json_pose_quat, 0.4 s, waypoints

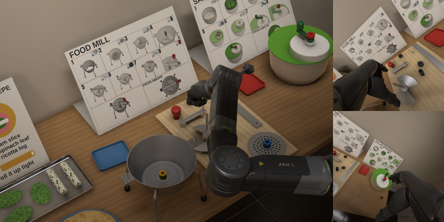R 436 -10 442, 0 0 -100, 100 0 0, 96, tips 15 -12 123, 21 106 124, 4 106 125, -13 107 122, -28 104 102. L 533 393 157, 0 0 -100, -98 -20 0, 59, tips 15 4 125, 15 -96 126, 6 -43 75, -10 -40 66, -21 -39 60. Base. Camera -566 945 1350, 67 -26 -70, -41 -91 -6
{"right": {"position": [0.436, -0.010, 0.442], "rotation": [0.000, 0.707, 0.707, -0.001], "gripper": 0.096, "thumb": [0.015, -0.012, 0.123], "index": [0.021, 0.106, 0.124], "middle": [0.004, 0.106, 0.125], "ring": [-0.013, 0.107, 0.122], "little": [-0.028, 0.104, 0.102]}, "left": {"position": [0.533, 0.393, 0.157], "rotation": [0.001, -0.774, 0.633, 0.000], "gripper": 0.059, "thumb": [0.015, 0.004, 0.125], "index": [0.015, -0.096, 0.126], "middle": [0.006, -0.043, 0.075], "ring": [-0.010, -0.040, 0.066], "little": [-0.021, -0.039, 0.060]}, "base": [0.000, 0.000, 0.000]}

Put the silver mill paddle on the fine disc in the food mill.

{"right": {"rotation": [0.001, 0.707, 0.707, -0.001]}, "left": {"position": [0.533, 0.393, 0.142], "gripper": 0.037, "thumb": [0.015, -0.012, 0.125], "index": [0.015, -0.079, 0.125], "middle": [0.006, -0.043, 0.074]}}
